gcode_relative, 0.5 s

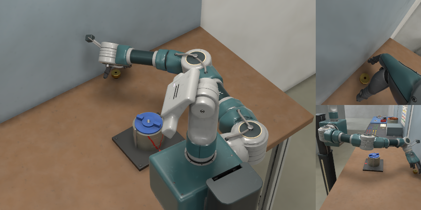R 766 -86 54, 28 13 -95, 43 -90 0, 96, tips 15 -12 123, 23 102 125, 6 105 125, -10 41 66, -21 39 59. Base. Camera -609 477 1420, 60 -32 -73, -49 -87 -1

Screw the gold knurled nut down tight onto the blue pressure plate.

G91 G1 X-1.6 Y-2.6 Z-28.2 A0.0 B0.0 C0.0 S58.1
M100 (thumb) 0.2 19.4 0.8
M100 (index) -0.2 -17.2 0.8
M100 (middle) -0.1 -18.2 0.0
